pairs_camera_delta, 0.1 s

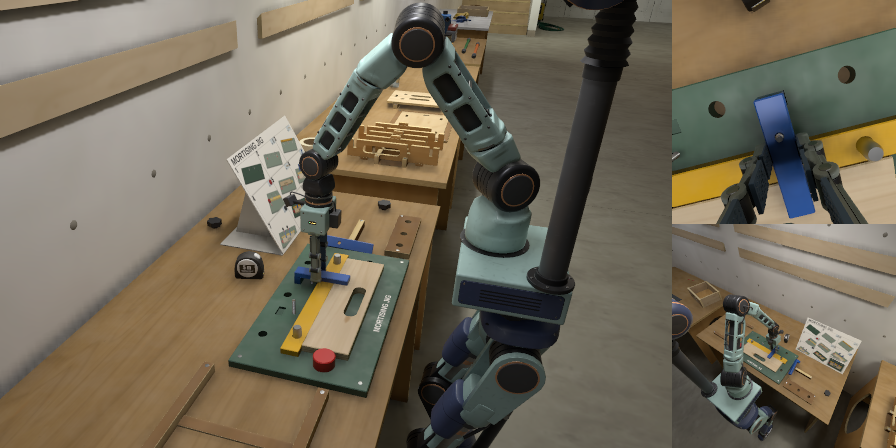R -43 112 1314, -2 88 47, 27 -44 85, 29. Base. Camera 1615, 2 -88 -47

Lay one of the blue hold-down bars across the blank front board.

grip=+16 | base forward=+0 left=+0 turn_left=+0.0
